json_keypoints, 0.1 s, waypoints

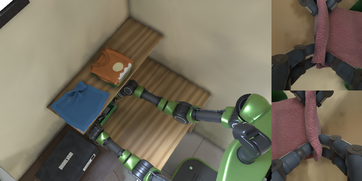R 873 -29 936, 84 54 -11, 13 0 99, 7, tips 0 -13 145, 12 10 148, -12 12 147. L 873 64 936, 84 -53 -11, -13 0 -99, 6, tips 0 16 145, 12 -7 148, -12 -6 148. Base. Camera 194 399 2493, 28 -34 -90, -81 -58 -4
{"right": {"points": [772.3, -93.1, 949.1, 871.1, -28.9, 922.8, 874.5, -28.9, 949.2], "thumb": [0.0, -12.9, 145.5], "index": [11.5, 10.0, 148.1], "middle": [-11.5, 11.7, 147.1]}, "left": {"points": [772.0, 127.1, 948.7, 871.4, 63.6, 923.3, 874.6, 63.6, 948.9], "thumb": [0.0, 16.2, 144.8], "index": [11.5, -7.4, 147.9], "middle": [-11.5, -6.1, 147.6]}, "base": [0.0, 0.0, 0.000]}

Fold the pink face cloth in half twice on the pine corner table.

{"right": {"points": [785.0, -93.4, 953.3, 885.0, -29.3, 933.6, 887.0, -29.3, 953.5], "thumb": [0.0, 1.8, 139.0], "index": [11.5, -4.2, 142.0], "middle": [-11.5, 0.2, 142.2]}, "left": {"points": [785.4, 127.8, 953.1, 885.8, 64.3, 933.5, 887.7, 64.4, 953.4], "thumb": [0.0, 2.6, 139.4], "index": [11.5, 5.3, 141.4], "middle": [-11.5, 6.5, 141.6]}, "base": [0.0, 0.4, 0.000]}
